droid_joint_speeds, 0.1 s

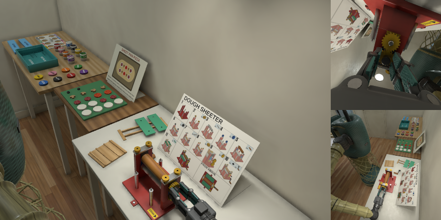R joints 89 65 57 84 7 -84 55, 664 -367 127, -19 98 -1, -98 -19 -1, 32. Torso joints 715. Base. Camera 341 -882 913, 36 73 -58, 91 -42 3

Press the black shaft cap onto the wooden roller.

[0.04, 0.01, -0.03, -0.22, 0.00, -0.24, 0.04, 0.72, 0.001, 0.000, 0.000, 0.00]
